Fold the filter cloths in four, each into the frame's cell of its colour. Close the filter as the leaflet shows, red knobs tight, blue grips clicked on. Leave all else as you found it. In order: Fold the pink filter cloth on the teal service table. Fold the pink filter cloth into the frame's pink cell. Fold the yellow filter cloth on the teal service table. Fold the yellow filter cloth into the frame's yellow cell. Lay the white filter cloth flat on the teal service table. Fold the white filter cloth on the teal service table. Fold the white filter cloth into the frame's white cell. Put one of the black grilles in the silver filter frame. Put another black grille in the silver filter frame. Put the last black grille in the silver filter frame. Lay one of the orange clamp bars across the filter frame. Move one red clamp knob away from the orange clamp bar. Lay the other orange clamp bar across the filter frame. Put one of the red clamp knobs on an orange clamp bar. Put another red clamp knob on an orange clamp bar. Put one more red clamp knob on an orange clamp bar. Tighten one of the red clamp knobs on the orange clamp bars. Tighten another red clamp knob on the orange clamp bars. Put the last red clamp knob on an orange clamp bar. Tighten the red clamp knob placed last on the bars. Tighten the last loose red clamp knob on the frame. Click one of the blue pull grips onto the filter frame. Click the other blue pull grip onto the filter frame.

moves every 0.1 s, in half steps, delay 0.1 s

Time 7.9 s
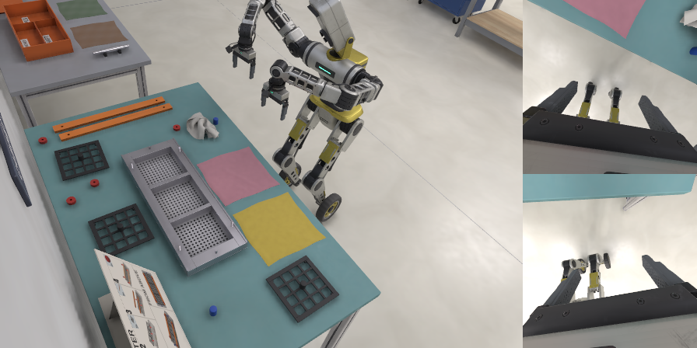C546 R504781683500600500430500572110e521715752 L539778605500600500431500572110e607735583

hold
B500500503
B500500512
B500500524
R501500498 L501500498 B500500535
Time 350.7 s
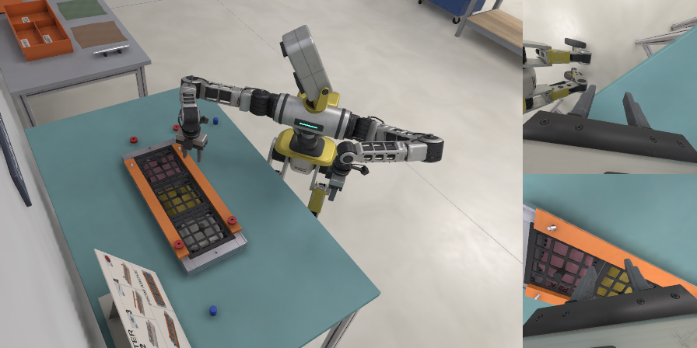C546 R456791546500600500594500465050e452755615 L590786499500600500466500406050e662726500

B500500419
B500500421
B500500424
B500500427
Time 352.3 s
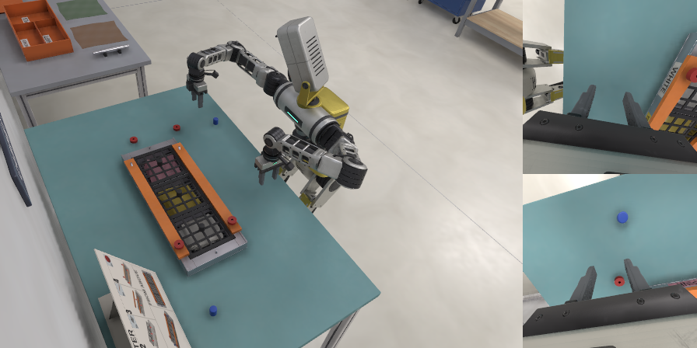C546 R454791629500600500554500416050e492755687 L534786511500600500416500445050e593726470

hold
hold
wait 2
E505501
E522503
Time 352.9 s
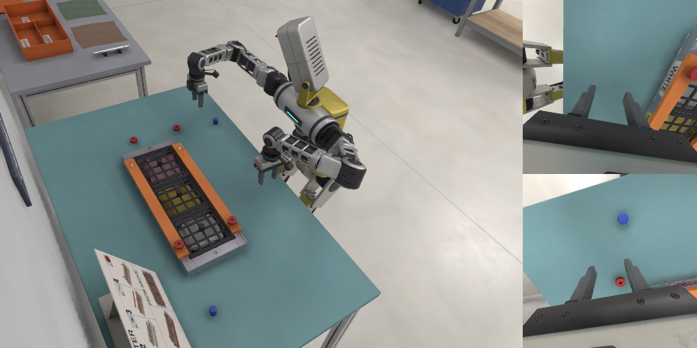C546 R454791629500600500554500416050e492755687 L534786511500600500416500445050e593726470

E552507
E585510
E615514
E636516
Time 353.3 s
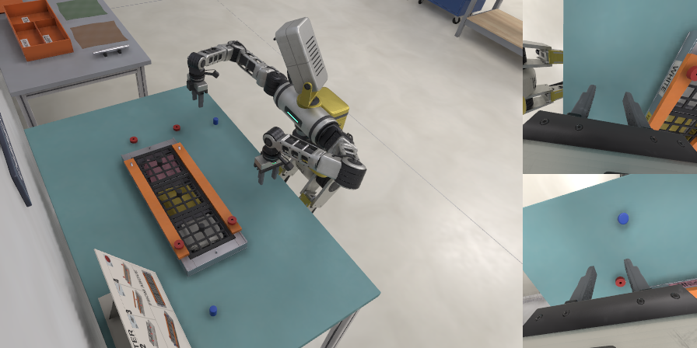C546 R454791629500600500554500416050e492755687 L534786511500600500416500445050e593726470

E645518
E643517
E628516
E602512
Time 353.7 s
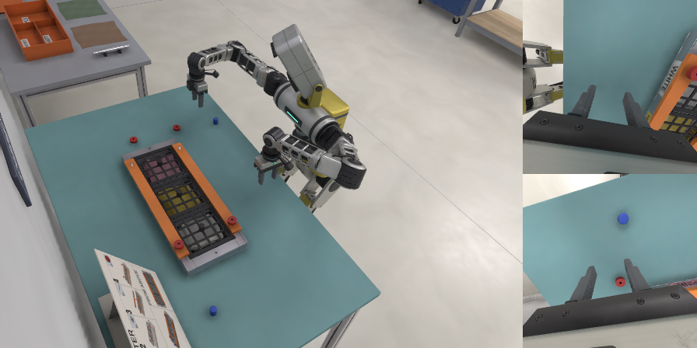C546 R454791629500600500554500416050e492755687 L534786511500600500416500445050e593726470

E567508
hold
hold
hold
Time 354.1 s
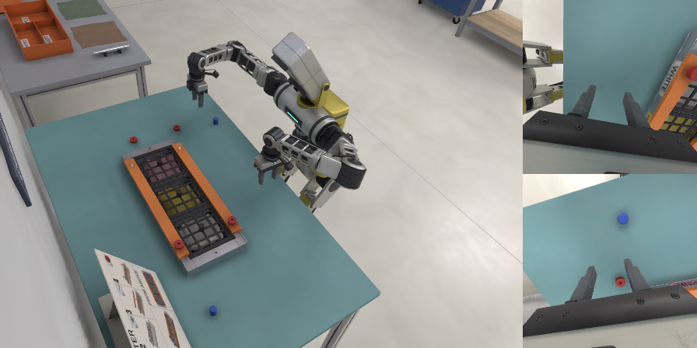C546 R454791629500600500554500416050e492755687 L534786511500600500416500445050e593726470

hold
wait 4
B501500500
B502500500
B504500500
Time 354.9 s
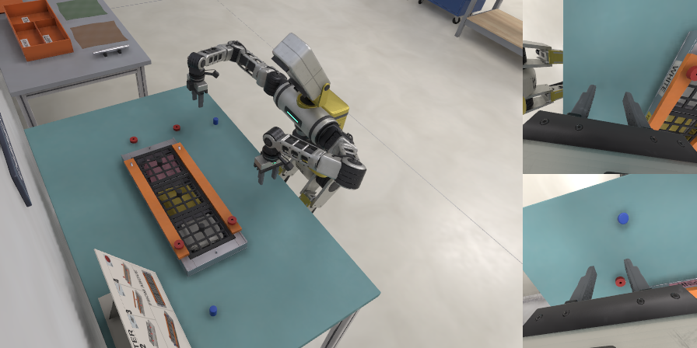C546 R454791628500600500554500416050e492755687 L534786511500600500416500445050e592726469

B505500500
B506500500
B506500501
B507500501
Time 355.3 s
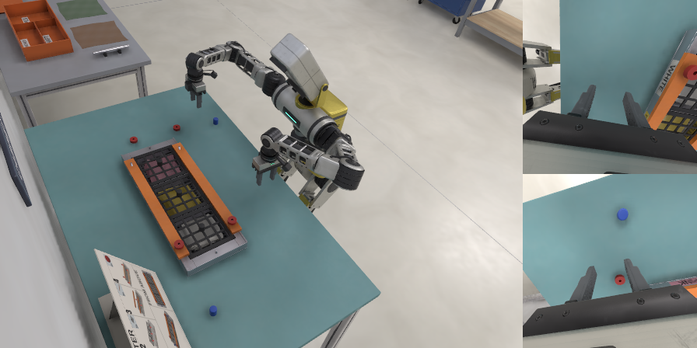C546 R452791627500600500554500416050e490755685 L532786510500600500416500445050e591726468

B508500500
B509500500
B510500500
B510500500
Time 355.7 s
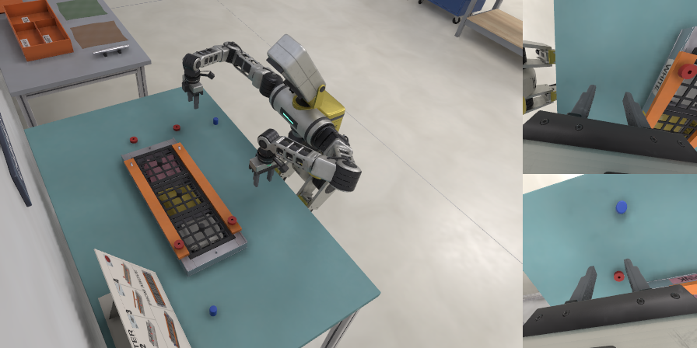C546 R449791625500600500554500416050e487755683 L529786508500600500416500445050e587726466

B510500500
B511500501
B511500501
B511500500
